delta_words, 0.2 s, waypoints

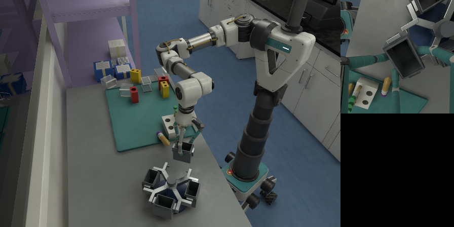R 67 853 758, 0 100 1, -98 1 -21, 48, tips 0 -24 197, 43 23 200, -17 6 197. Base. Camera 1054, 1 66 75, 100 -1 0

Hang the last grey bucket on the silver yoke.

R left 19 up 6 near 29 tipnear 1 close 15t501506498i467481493m519506495 B500500500
